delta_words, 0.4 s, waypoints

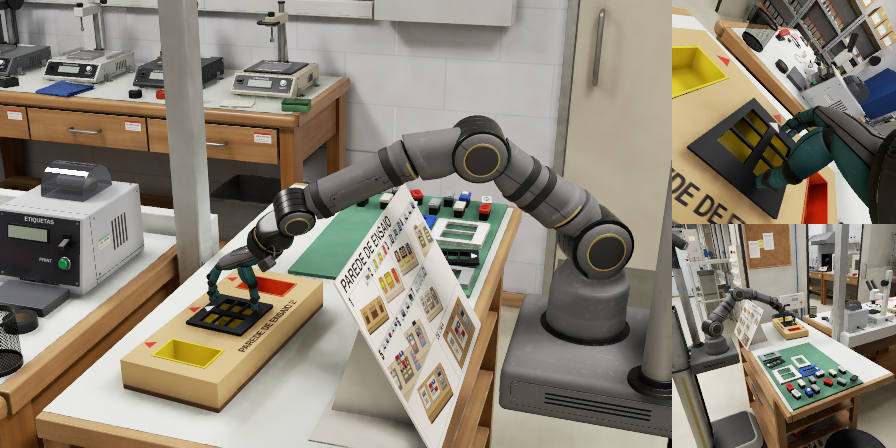R -182 712 1398, -5 100 5, -91 -6 40, 68, tips 13 -1 104, 18 80 105, 3 80 105. Base. Camera 793, 0 38 93, 100 0 0

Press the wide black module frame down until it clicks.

R left 3 near 8 tipnear 1 tipright 2 open 4t500498500i500501500m500502500
